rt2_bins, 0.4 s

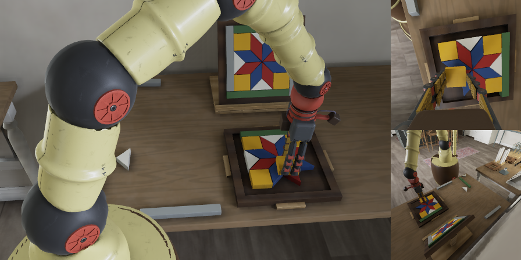R 354 -492 82, 1 1 -100, 99 -11 1, 54. Base. Camera -317 -177 870, 72 -6 -70, -8 -100 0

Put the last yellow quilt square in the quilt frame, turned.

0 117 83 123 128 128 145 162 128 128 128
